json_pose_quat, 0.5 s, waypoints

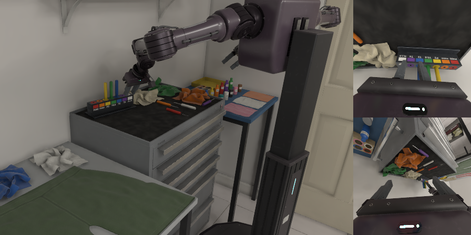R 404 -189 1158, 35 66 -67, -88 47 0, 110. L 526 357 1060, 53 1 -85, -2 100 0, 31. Base. Camera -652 1168 1545, 67 -64 -39, -67 -74 7
{"right": {"position": [0.404, -0.189, 1.158], "rotation": [0.349, -0.468, 0.784, 0.209], "gripper": 0.110}, "left": {"position": [0.526, 0.357, 1.060], "rotation": [0.275, -0.012, 0.961, 0.001], "gripper": 0.031}, "base": [0.000, 0.000, 0.000]}

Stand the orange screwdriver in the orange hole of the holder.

{"right": {"rotation": [0.350, -0.468, 0.784, 0.210]}, "left": {"position": [0.517, 0.229, 1.021], "rotation": [-0.005, -0.076, 0.997, -0.001], "gripper": 0.034}}
